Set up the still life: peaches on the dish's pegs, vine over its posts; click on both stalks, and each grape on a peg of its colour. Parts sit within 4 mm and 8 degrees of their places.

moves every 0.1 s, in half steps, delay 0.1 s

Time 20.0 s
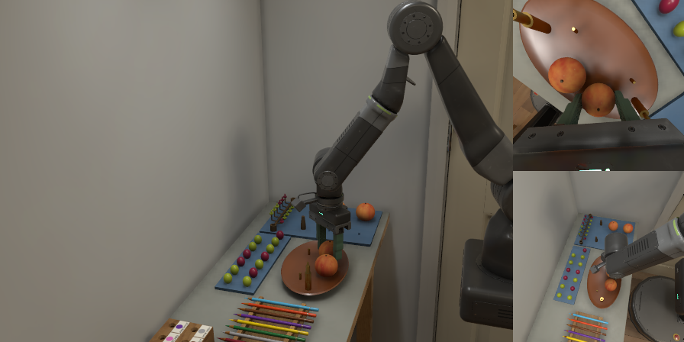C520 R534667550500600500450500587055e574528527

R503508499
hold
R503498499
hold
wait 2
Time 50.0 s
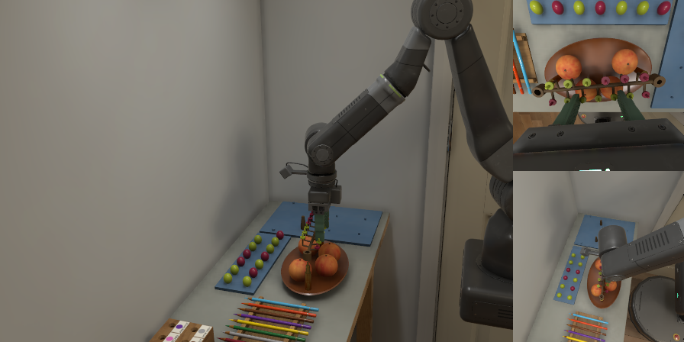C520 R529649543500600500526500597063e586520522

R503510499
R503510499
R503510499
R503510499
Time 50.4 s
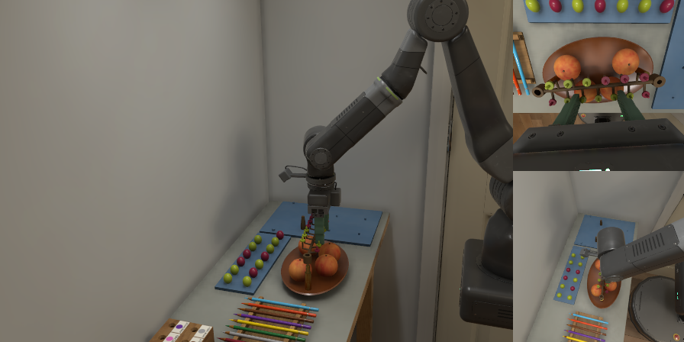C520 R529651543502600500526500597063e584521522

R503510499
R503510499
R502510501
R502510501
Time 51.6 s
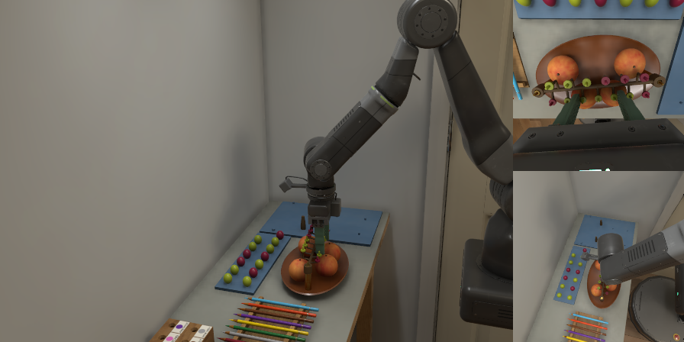C520 R529658543502600500526500597063e579524523

R502500501500500500505
hold
hold
hold
hold
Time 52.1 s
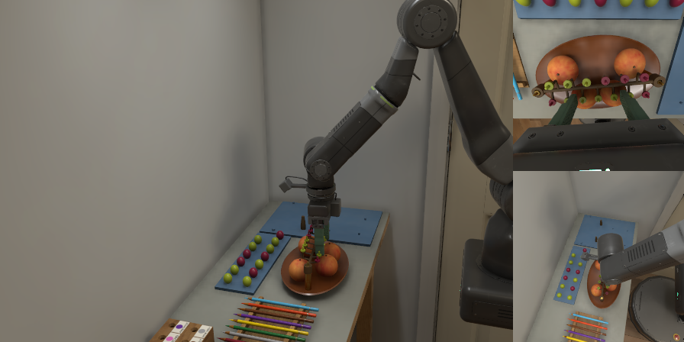C520 R529658543502600500526500597073e579524523

R503496499
R503478499
R503460499
R501452506500504500500
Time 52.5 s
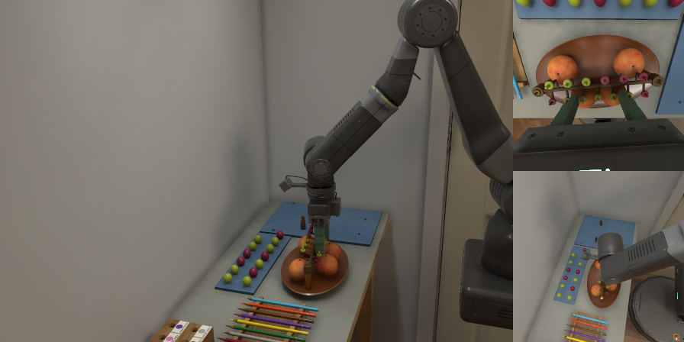C520 R529656543502600500526500597068e580524523

R500456514500510500500
R497468532500520500500
R496480548500530500500
R494488554500536500500
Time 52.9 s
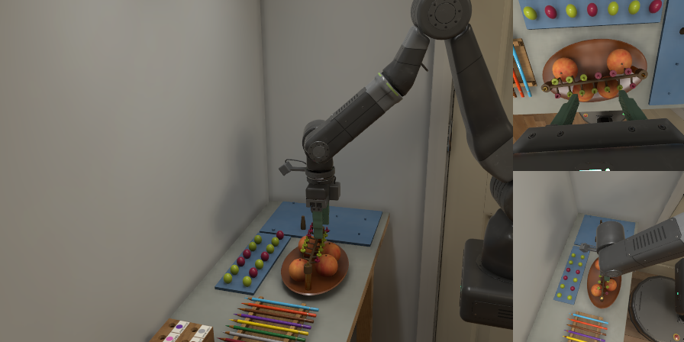C520 R529647547502600500533500594068e586520524

R494494551500538500460
R495496545502536501500
R497498544502536501500
R496498541502536501500
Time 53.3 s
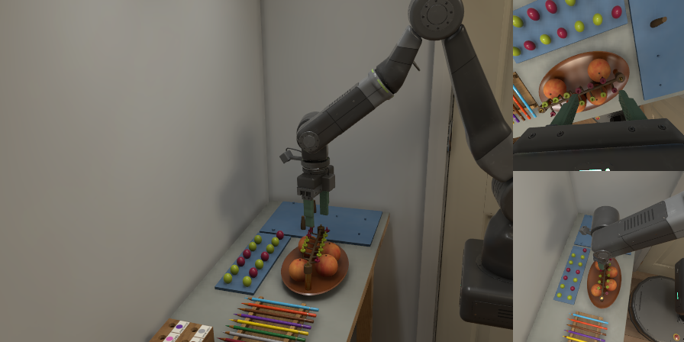C520 R527646558502600499557500582065e585521529

R497500539500538500500
R497500537500538500500
R496498538502536501500
R497498537502536501500
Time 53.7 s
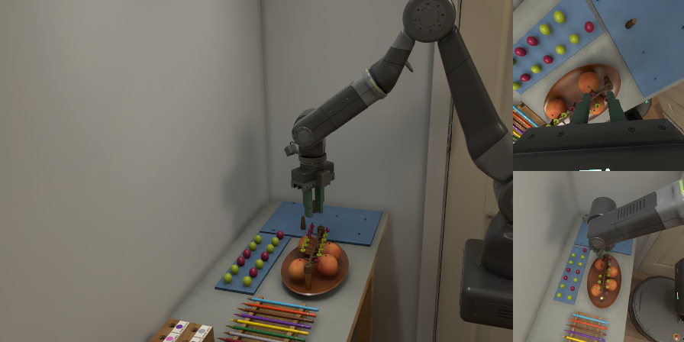C520 R526646566501600499577500563028e583523533

R497498537500536500500
R497500537500536500500
R497500537502536501500
R499500536502536501500
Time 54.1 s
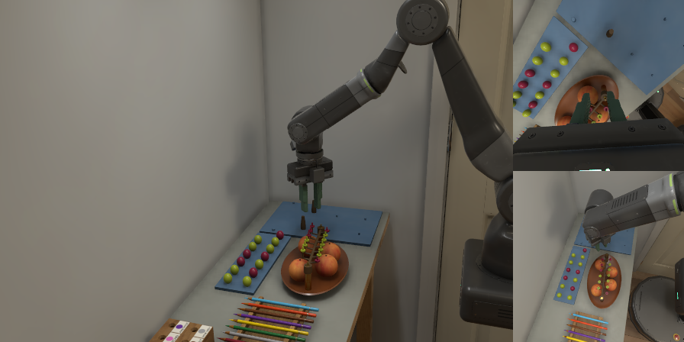C520 R525646574501600499592500540028e581525537

R497500537500538500500
R496502538500538500500
R496506541502536501500
R496508541502536501500
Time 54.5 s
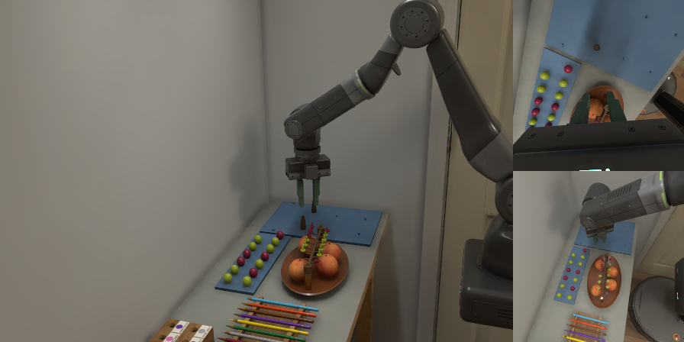C520 R524646582501600499599500514028e580527541

R496508541500536500500
R495512543500536500500
R495520545503536499500
R495534545503534499500
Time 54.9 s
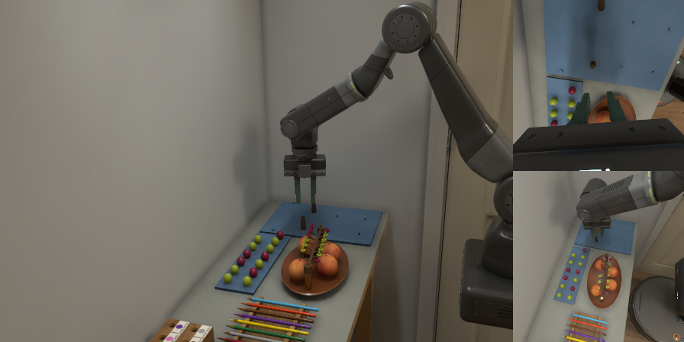C520 R522649592500600499599500487028e577530547

R495544543502532501500
R498548530500520500500
R500542514
R502526504
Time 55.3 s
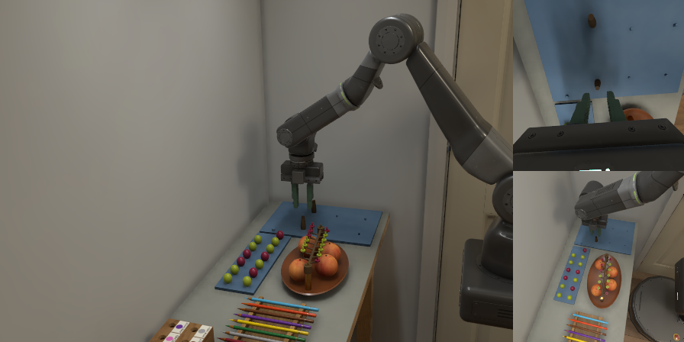C520 R521657601501600500594499466028e572537554

R502508501502500501500
hold
hold
hold
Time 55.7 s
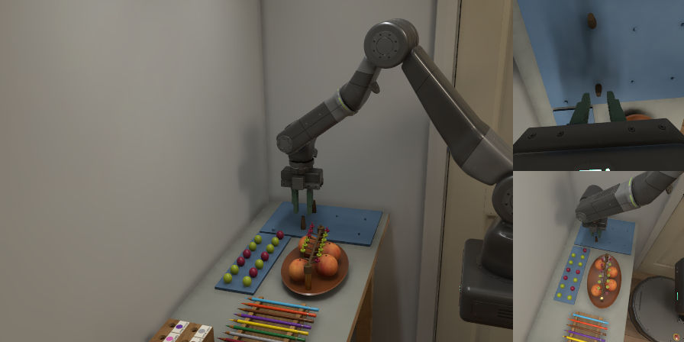C520 R521661601501600500594500465028e570539555

hold
hold
R502498497
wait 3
R500512500
R500528500
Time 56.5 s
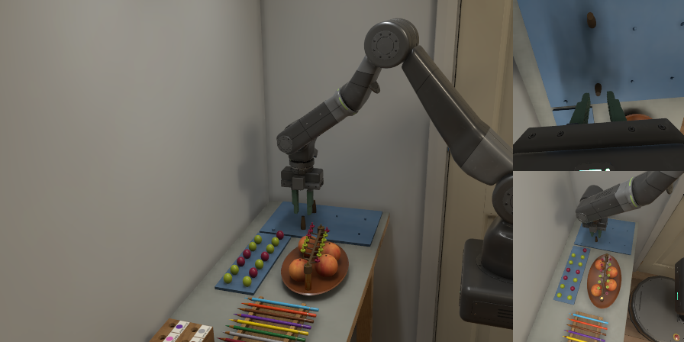C520 R521661601500600500594500465028e570538555

R501540498
R503542499499500502500
R503536499
R501528498
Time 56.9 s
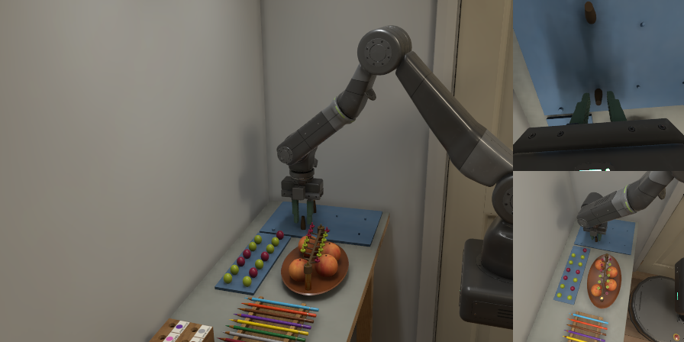C520 R521670601500600500594500465028e567542557

R501514498
R501504498
hold
R501498498500500500472
hold
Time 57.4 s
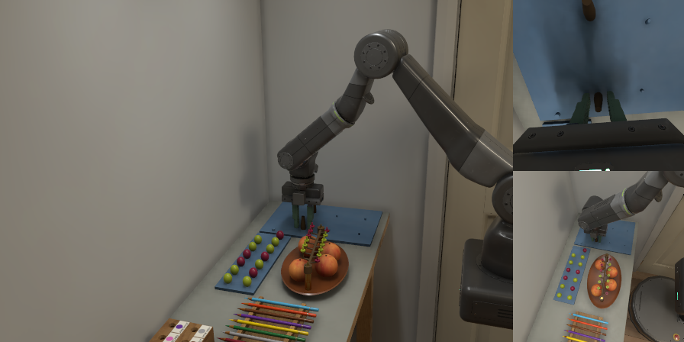C520 R521673601500600500594500465028e565545558

hold
hold
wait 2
R501496498
R501478498
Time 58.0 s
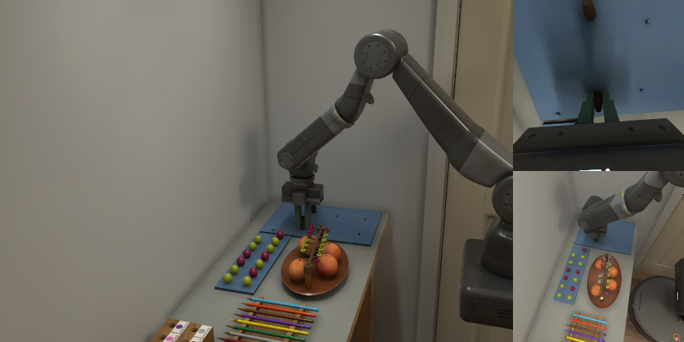C520 R521673601500600500594500465014e565545558

R502454497
R504426488500498500500
R508410474500494500500
R515418454500492500500
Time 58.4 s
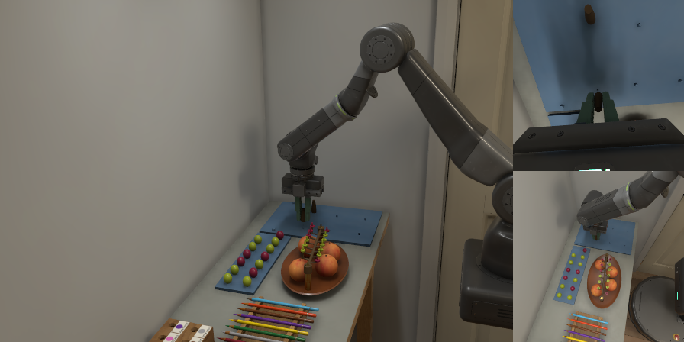C520 R522664600500600500594500466014e569539555

R521438434500492500500
R525464415500492500500
R528482400500492500500
R528496403
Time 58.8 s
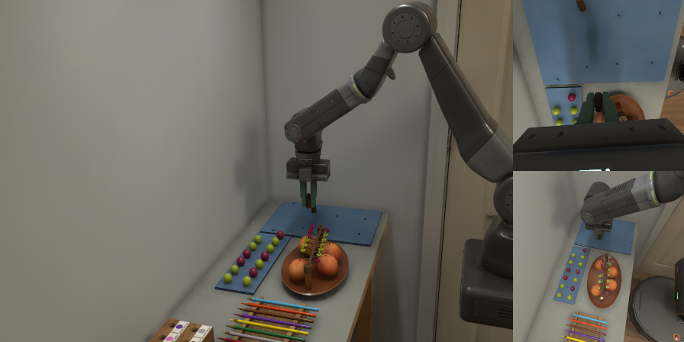C520 R525650587500600500596500471014e578528545

R526502416500496500500
R517508444
R509512470
R505510489
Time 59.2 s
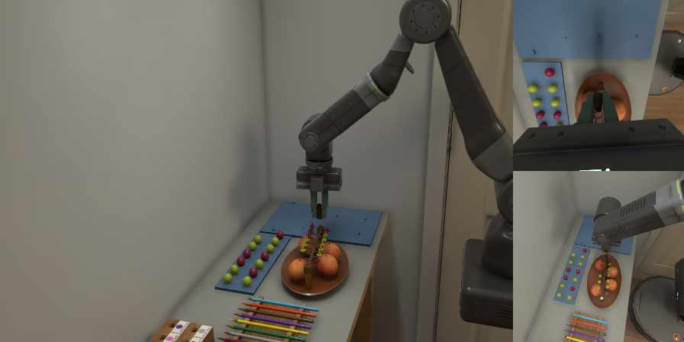C520 R530651570500600501597500475014e582524535

hold
hold
hold
R501504498
R501508498
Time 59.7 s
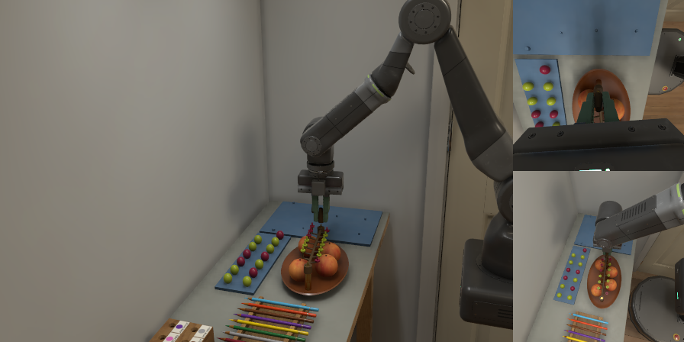C520 R531652569500600500597500475014e582524535

R502512497
R503512499
R503514499
R503516499
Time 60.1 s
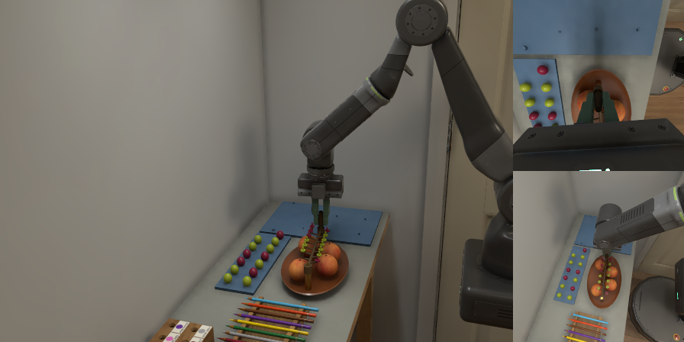C520 R531655568500600500597500475014e580525535

R501516498
R501522498
R501524498
hold
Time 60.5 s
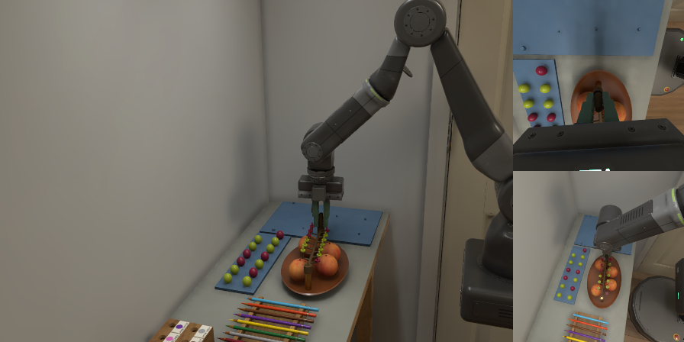C520 R531656568499600500597501475014e579525536

hold
R503510499
R503500499498500499510
R503498499498500499508
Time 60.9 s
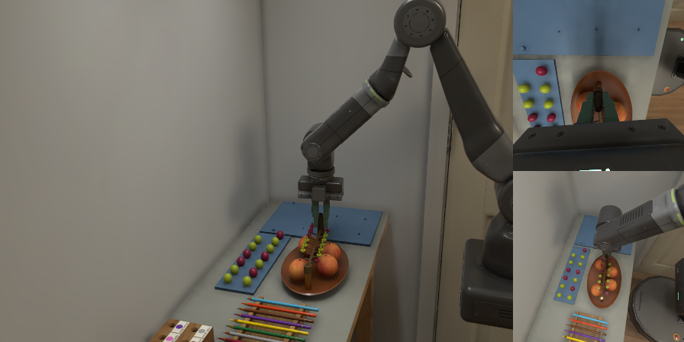C520 R531656568499600500597501475014e579526536

hold
hold
hold
hold
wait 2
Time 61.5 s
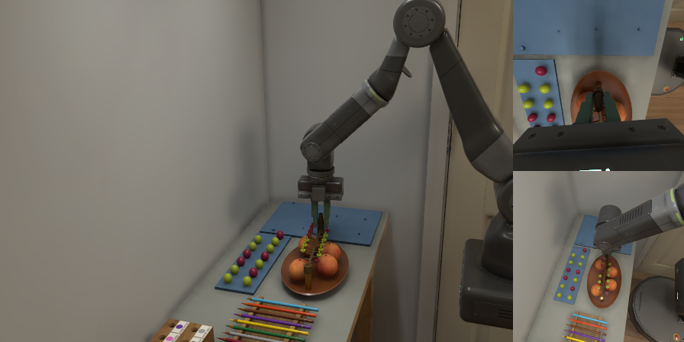C520 R531656568500600500597500475022e580525536

R501494498
R501480498
R501462498
R503448499
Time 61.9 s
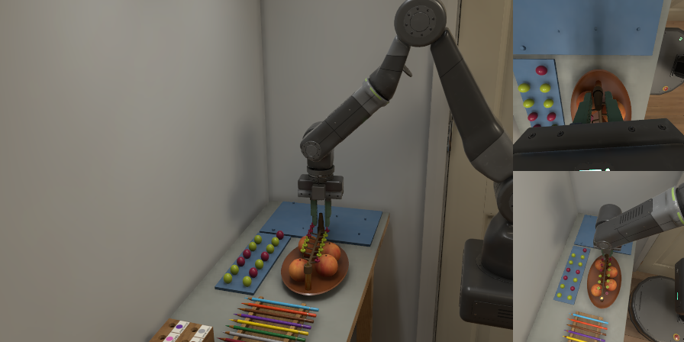C520 R531654568500600500597500475022e581525535

R502444501
R501458513
R501474530
R502486557500502500500
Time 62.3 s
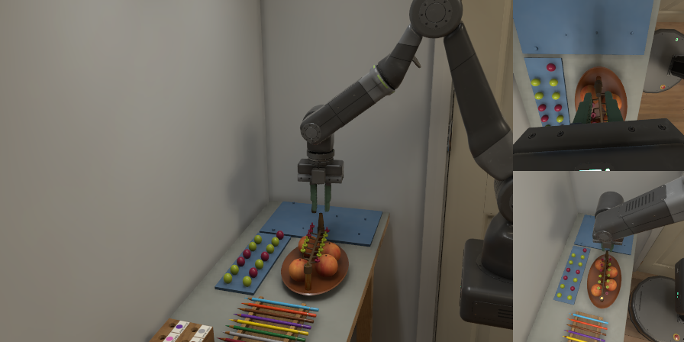C520 R531644569500600500597500475022e587521534

R503490580500504500500
R503496594501504498500
R503498602501504498506
R503500604500506500500
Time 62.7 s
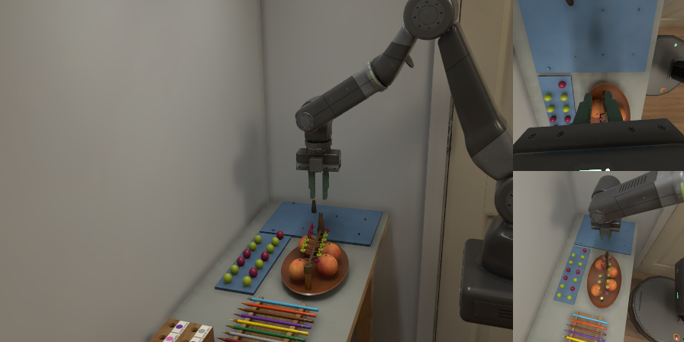C520 R531642585500600500596500473022e586523541

R505502603502506501500
R505506603502506501500
R503514602502506501500
R504528597
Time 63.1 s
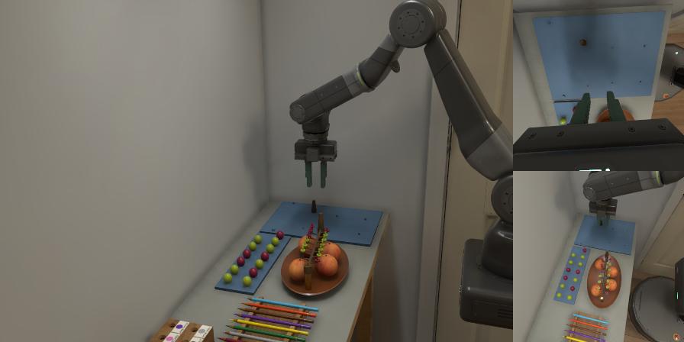C520 R531643607500600500595500469028e583529553

R503542587500504500500
R502558567
R503566546503502499500
R501558523503502499500
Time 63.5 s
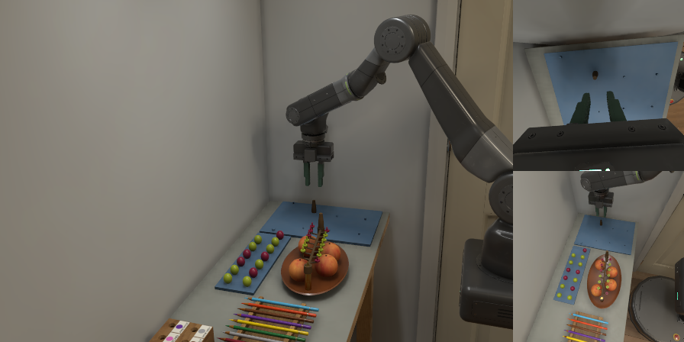C520 R532651626500600499594499466028e578539566

R500542507
R500520500
R502506497
hold
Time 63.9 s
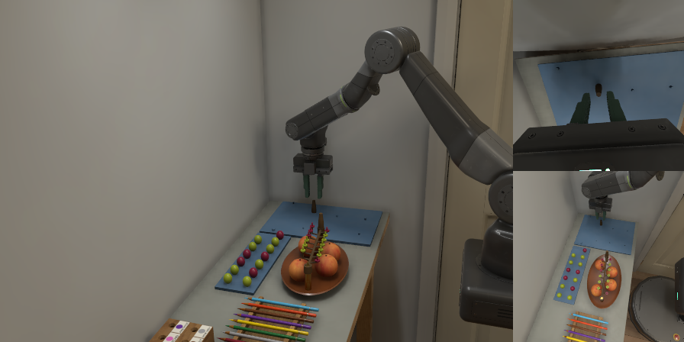C520 R532661629501600500594499465028e574545571

hold
R499510497
R499526497
R501538498
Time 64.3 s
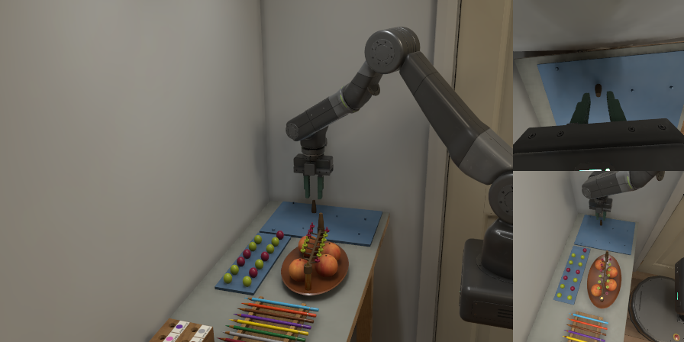C520 R532662629500600500594500465028e574545571

R502542497
R502536497
R501526498
R501514498
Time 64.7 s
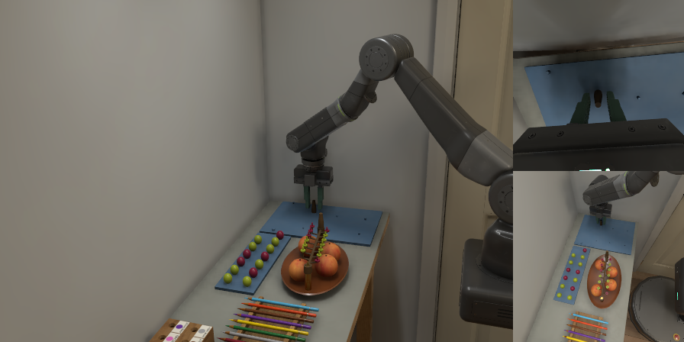C520 R532671629501600500594499465028e571549573

hold
hold
R501496498500500500472
hold
hold
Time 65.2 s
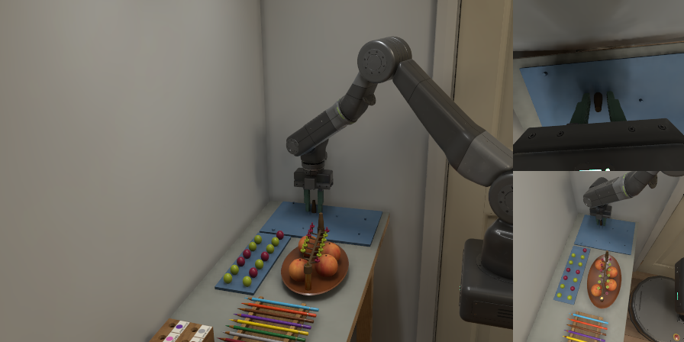C520 R532673629501600500594499465028e571550574

hold
hold
hold
R501496498
R502478497
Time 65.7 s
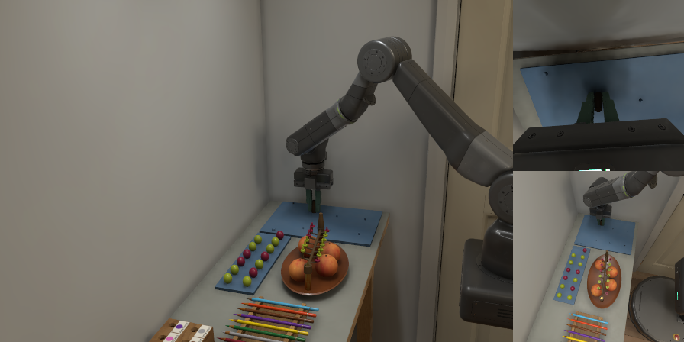C520 R532673629501600500594499465014e571550574

R501456496
R499432484
R495418468
R494416445500498500500
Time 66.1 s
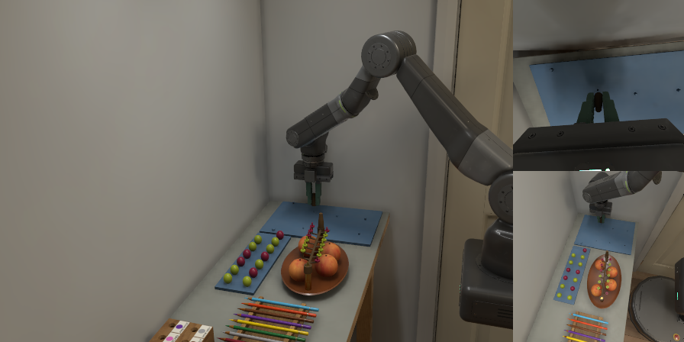C520 R532664628500600500594500465014e573546571

R493426425
R491442411500498500500
R489456403500496500500
R488468397
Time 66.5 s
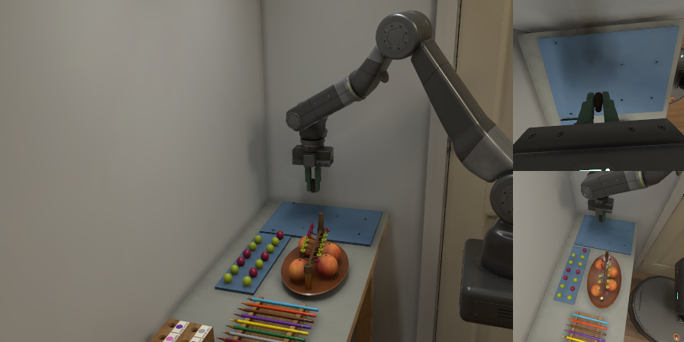C520 R530649614500600500594500466014e579534558

R488474394
R488482394499496502500
R488488394
R489492393498496499500
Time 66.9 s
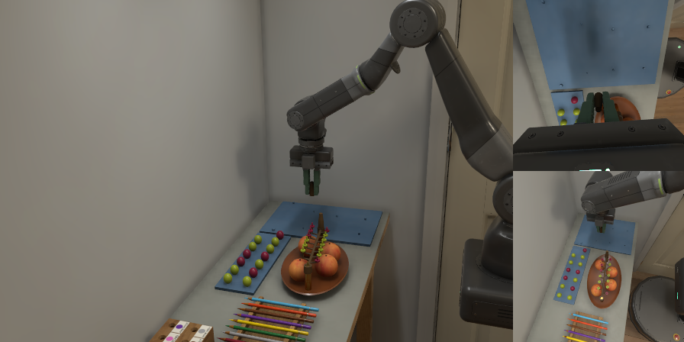C520 R527643592500600501595500469014e582526545

R487496392498496499500
R487498392
R488498394499498502500
R488498394500496500500
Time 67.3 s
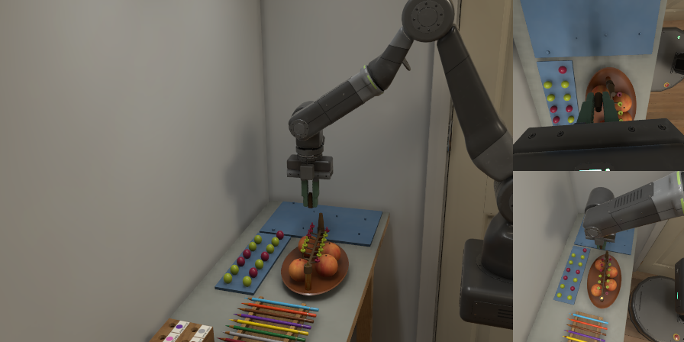C520 R524643569500600500596500471014e584522534

R488498394500496500500
R489498393
R490500394497498501500
R489502396
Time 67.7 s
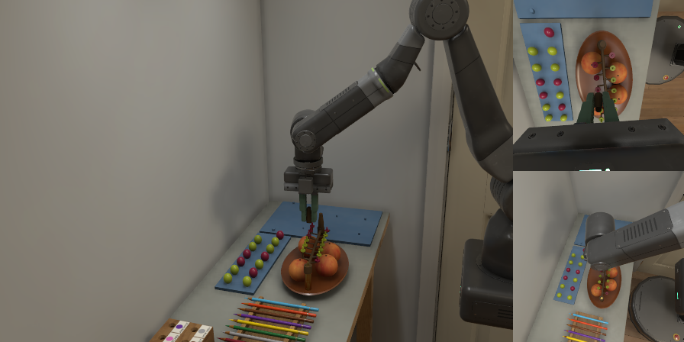C520 R521643546500600501596500473014e585521523

R490508398500498500500
R492520412500498500500
R493532432
R494540462
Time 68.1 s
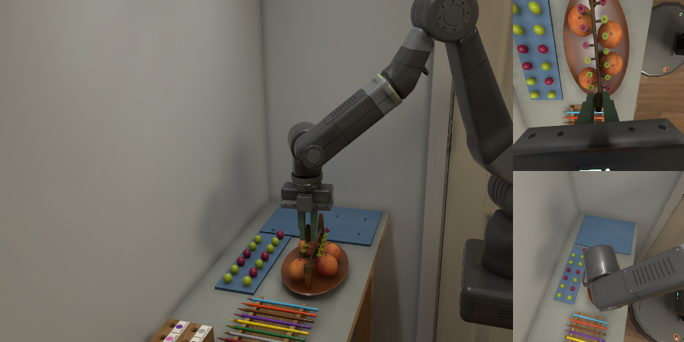C520 R519645525500600501597500475014e584521514

R499536484
R502522497
hold
hold
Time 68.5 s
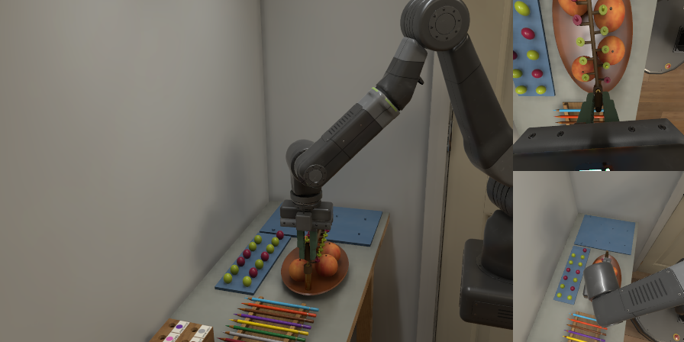C520 R518652520500600500597500475014e579524511

hold
hold
hold
R502498504
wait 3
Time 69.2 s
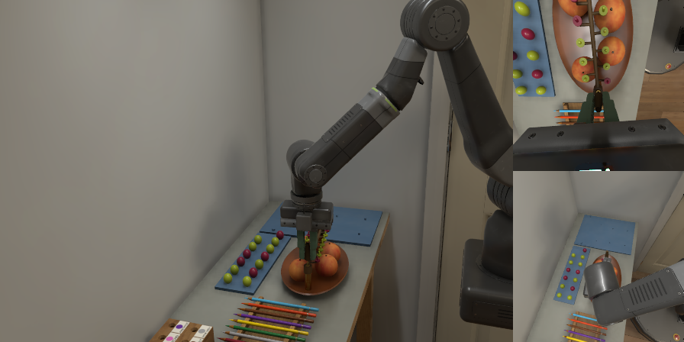C520 R518652520500600500597500475014e579524511

R502504501
R502510504
R502514504
R502514501
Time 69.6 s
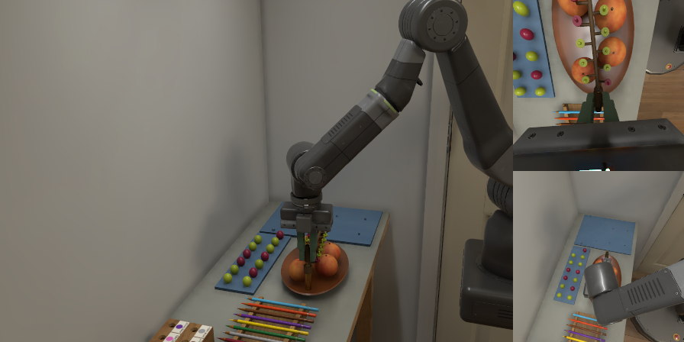C520 R518654520500600500597500475014e578525511

R503514499
R502516501
R503516502
R503522502
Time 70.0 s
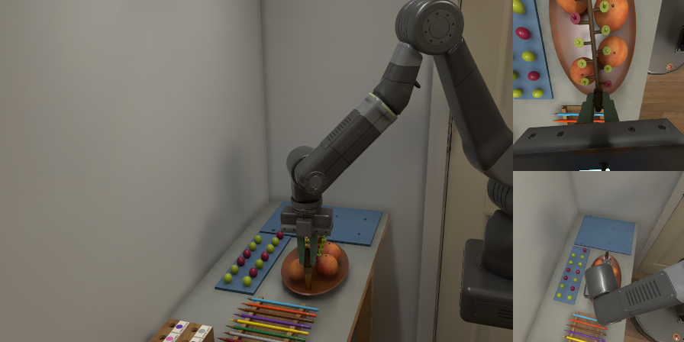C520 R518656520500600500597500475014e577526511

R503524502
hold
R503522502
hold
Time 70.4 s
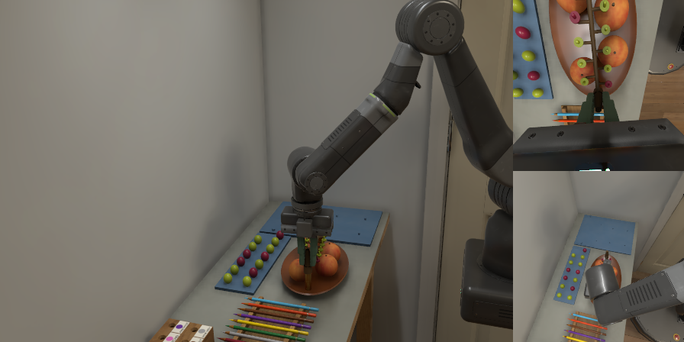C520 R518656520500600500597500475014e576526511

R503520502
R503510502
R503500502500500500510
R503498502500500500508
hold
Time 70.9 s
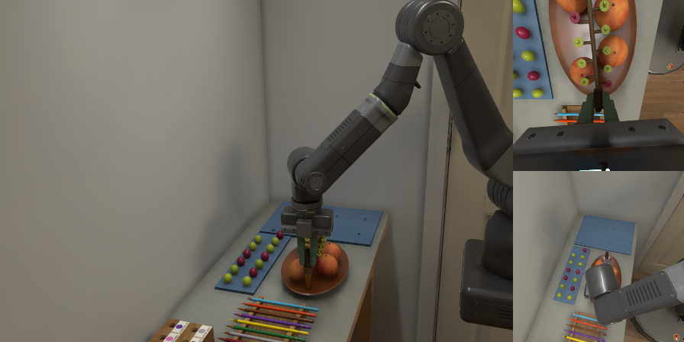C520 R518656520500600500597500475014e577526511

hold
hold
hold
R502494501
R502476501
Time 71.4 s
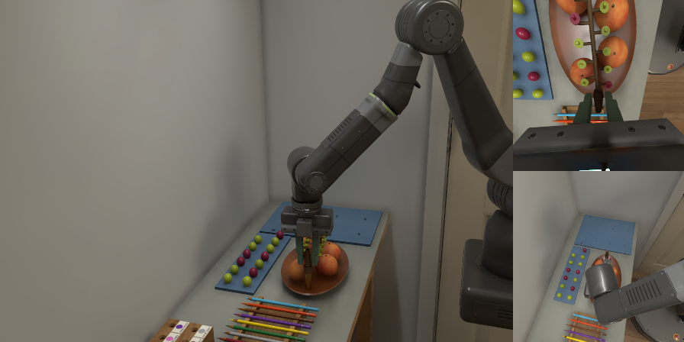C520 R518656520500600500597500475022e577526511

R502456501
R503446499
R502446504
R498460520
